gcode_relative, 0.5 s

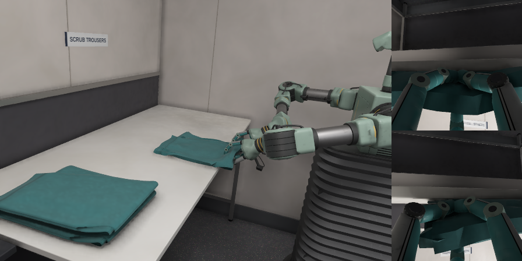R 578 -72 817, 82 14 -56, 13 90 41, 4, tips 0 -9 142, 6 -1 140, -13 9 145. L 580 58 812, 81 -15 -56, -12 90 -42, 4, tips 0 7 142, 5 -1 140, -15 -8 145. Base. Camera 370 1222 1299, 29 -91 -31, -94 -33 8

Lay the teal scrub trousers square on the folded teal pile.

T1 G91 G1 X9.0 Y-0.7 Z33.4 A0.0 B0.0 C0.0 S24.6
T1 M100 (thumb) 0.0 1.0 -0.6
T2 G91 G1 X10.6 Y-1.3 Z34.1 A0.4 B0.2 C0.0 S25.4
